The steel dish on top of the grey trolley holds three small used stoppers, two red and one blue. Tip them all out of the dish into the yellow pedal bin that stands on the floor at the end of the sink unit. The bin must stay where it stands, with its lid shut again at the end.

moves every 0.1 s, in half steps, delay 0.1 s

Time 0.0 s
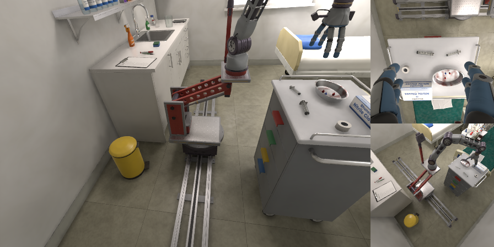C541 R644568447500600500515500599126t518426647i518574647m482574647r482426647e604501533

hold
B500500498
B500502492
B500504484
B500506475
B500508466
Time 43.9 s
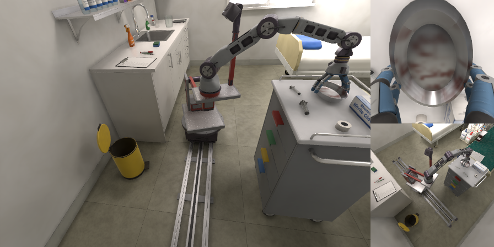C541 R691634466497598480599500485126t519424645i518576645m482574646r482425646e608560518

Rt500499501i500499501r500501501
Rt500499500i500500501m500499500r500501500
Rt500496498i500503499m500504498r500497499
Rt500494496i500506496m500509495r500493496
Rt500494496i500507495m500510494r500491494
Rt500497498i500505497m500505497r500495496
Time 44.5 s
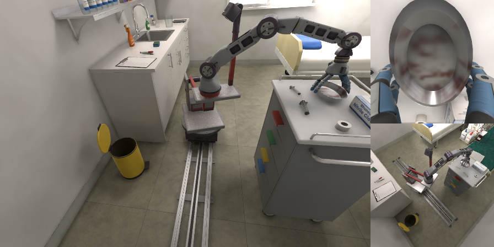C541 R691634466497598480599500485126t519418642i518580643m482580643r482420643e608560518

Ri500502499r500498499
Rt500501500
Ri500499500
Rt500501501r500501500
R500496500r500501500
R500486500
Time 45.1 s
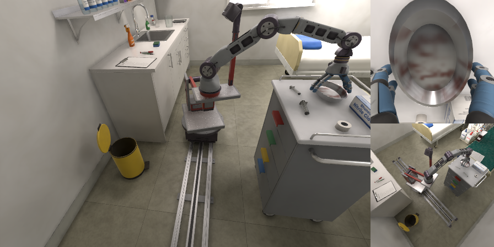C541 R691634466497598480599500485126t519417641i518583641m482583641r482417641e608560518

R500470500
R500452500
R500440500
R500434500
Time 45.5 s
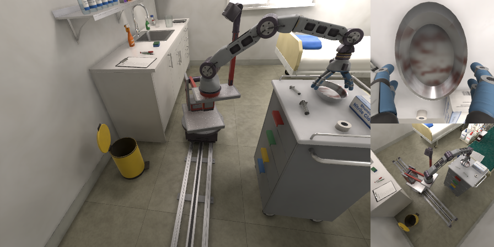C541 R691628466497598480599500485126t519417642i518583641m482583641r482417641e607559518

R500444500
R500460500
R500480500
R500492500
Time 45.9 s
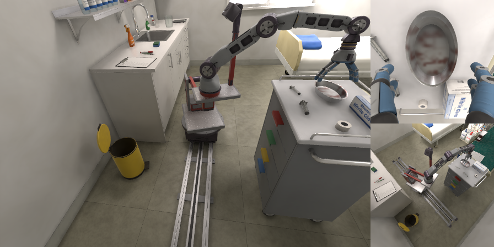C541 R691617466497598480599500485126t519417642i518583641m482583641r482417641e607558518

hold
hold
hold
R490498497t500504502i500498502m500497502r500503502
R477496494502502501500t500507504i500494504m500493504r500506504
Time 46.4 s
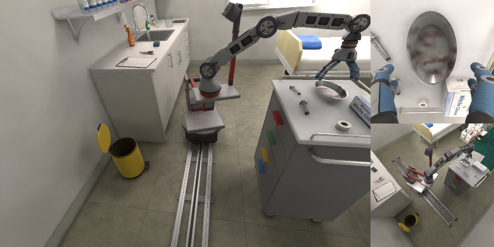C541 R691616466497598480599500485126t519417642i518583641m482583641r482417641e607559518

R455490489502506504500t500510504i500491505m500490505r500509505
R437490485503508505500t500510503i500489504m500489504r500511504
R413484480503510505500i500488502m500489502r500512502
R394482478506512505500i500490501m500490501r500510501
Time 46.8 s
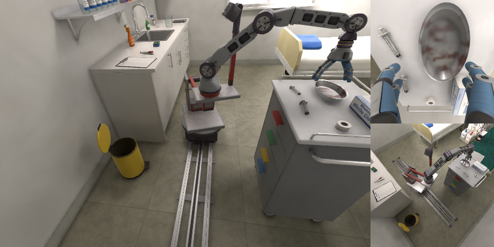C541 R680614464494598481598503481126t519429646i518573646m482572646r482428647e602553518

R374480474505514504500t500502500i500491500m500491500r500509500
R365482472505516504500t500504500i500491500m500491500r500509500
R358482474504520501500t500507500i500490500m500490500r500510500
R357486476504522501500t500509500i500489500m500489500r500511500
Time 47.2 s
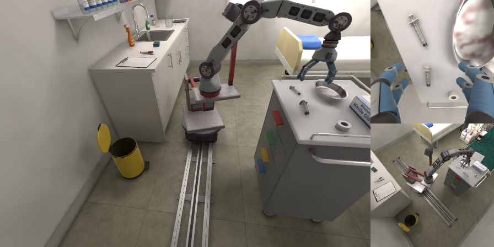C541 R651610458490599486595506469107t519435647i518558647m482558647r482443647e580538520

R354488479503522500500t500510500i500489500m500489500r500511500
R356494480503522497500t500509500i500489500m500489500r500511500
R355494485501524496500t500509500i500489500m500489500r500511500
R355496487499526494500t500508500i500489500m500490500r500510500
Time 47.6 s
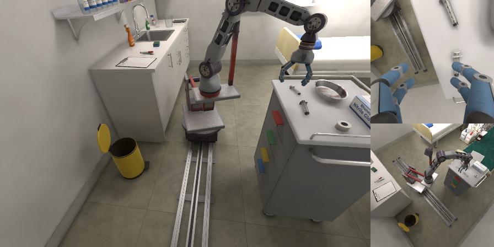C541 R624609454490599489590504456084t519446647i518546647m482546647r482454647e566530524

R355498490498528493500t500509500i500495500m500495500r500504500
R354500492495530493500t500509500i500496500m500496500r500504500
R354500495495534493500t500509500
R353500496494536492500t500502500i500491499m500492499r500509499
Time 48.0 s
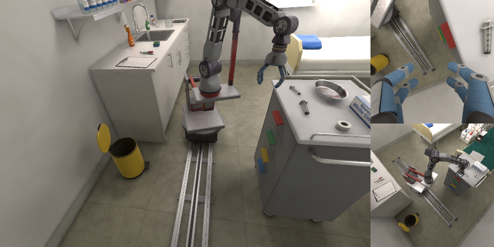C541 R591608452494599489577498436063t519459647i518538647m482538647r482462647e545523536

R354500499492536491500t500514497i500475494m500475494r500525494
R354500502489538491500t500502500i500501500m500501500r500499500
R354500505488540493500t500500501
R354502507488542493500t500496501
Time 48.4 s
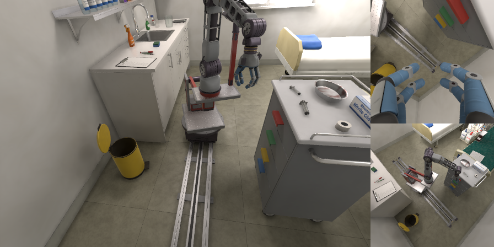C541 R564608452497599484560489420046t519466646i518528645m482528645r482472646e536521546

R356506509485544493500
R356510511485544496500
R356514514487546497500
R358518516487548497500
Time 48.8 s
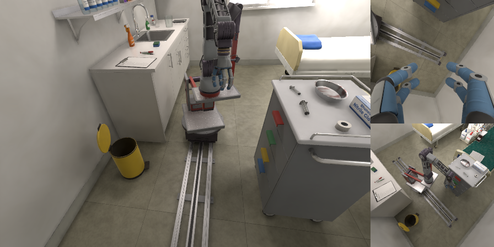C541 R535610454496597476532478408058t519463647i518537646m482537647r482464647e533521559

R358522516487548497500
R358526518488546498500
R360530520490546500500
R361534521493546499500
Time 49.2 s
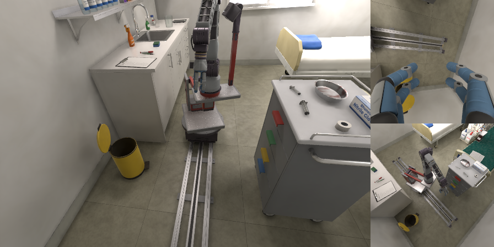C541 R505615458490595470499469405058t519463647i518537646m482537647r482463647e536521562

R363540522494546501500
R363542522494544501500
R364546523494542501500
R365550526494540501500
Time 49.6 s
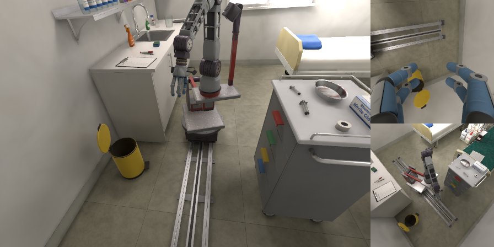C541 R477623463482594470469465411058t519463647i518537646m482537647r482463647e534521554

R366554527494538501500
R369556527494536501500
R371560528496534502500
R371562531495532503500
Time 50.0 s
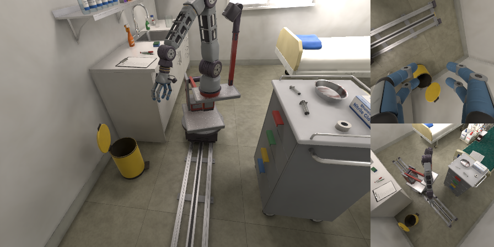C541 R447635470474592472445462426058t519463647i518537646m482537647r482463647e520523540

R371564531495532503500
R374566531495530503500
R375570532495528506500
R375572532494526508500
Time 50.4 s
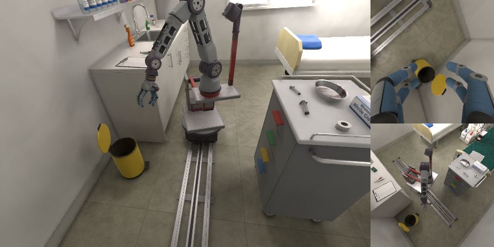C541 R424646477468591474432459439058t519463647i518537646m482537647r482463647e506527534

R377574534494526508500
R378576535494524508500
R380578536495524509500
R381580535494522511500
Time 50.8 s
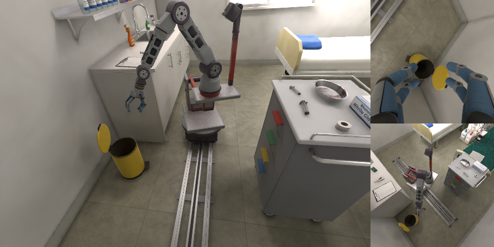C541 R399661485459588477425453454058t519463647i518537646m482537647r482463647e485536529

R383582536494522513500
R383582539494520513500
R384584537495520516500
R386584538493520518500
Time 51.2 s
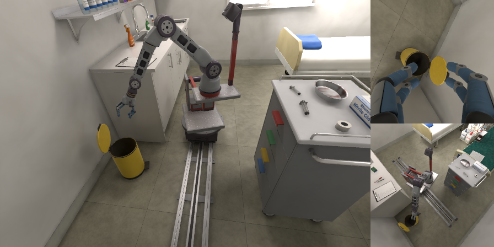C541 R375677493449584481423446467058t519463647i518537646m482537647r482463647e465550527

R387586540493518518500
R385586540495518519500
R386588538495516522500
R390588539494516523500
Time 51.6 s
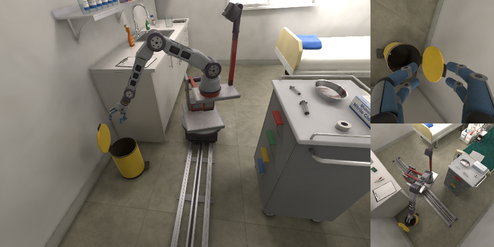C541 R348696503435575486427434481058t519463647i518537646m482537647r482463647e445574529

R398584536494516523500
R408576530495514522500
R423564525496510520500
R439550520496508517500
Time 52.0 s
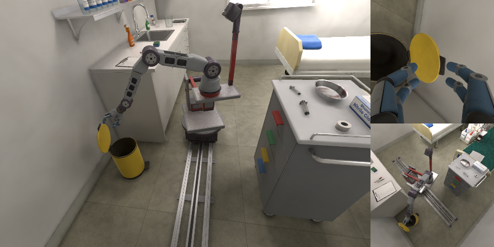C541 R331709511425566490435424490058t519463647i518537646m482537647r482463647e436592530

R457536511497506513500
R472524506498504509500
R487512500
R496504499
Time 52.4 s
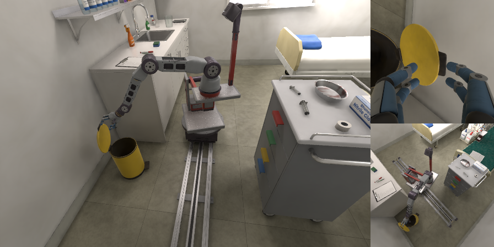C541 R322715514420559492441419494058t519463647i518537646m482537647r482463647e432605532

hold
R501502498
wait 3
R500500497
hold
hold
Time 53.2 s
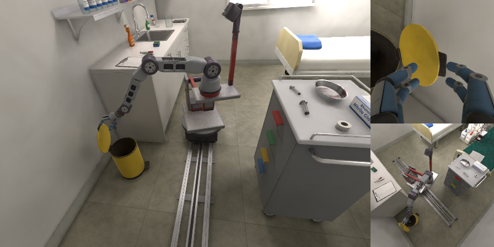C541 R322716513420559492441419494058t519463647i518537646m482537647r482463647e432606532

hold
R488502498
R475502495
R457504493
